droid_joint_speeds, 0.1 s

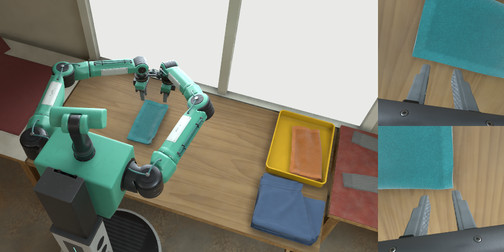R joints 97 14 -114 64 -67 75 127, 703 -70 96, -11 6 -99, 99 14 -10, 31. L joints 89 17 -96 72 97 -83 -27, 671 43 99, -9 -7 -99, -98 -15 10, 31. Torso joints 603. Base. Camera -609 -608 1780, 56 17 -81, 33 -94 3

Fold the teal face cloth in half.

[-0.17, -0.12, -0.02, -0.30, 0.10, 0.07, 0.11, 0.72, -0.15, -0.23, 0.02, -0.57, 0.03, -0.07, -0.61, 0.72, -0.001, 0.000, 0.000, 0.00]
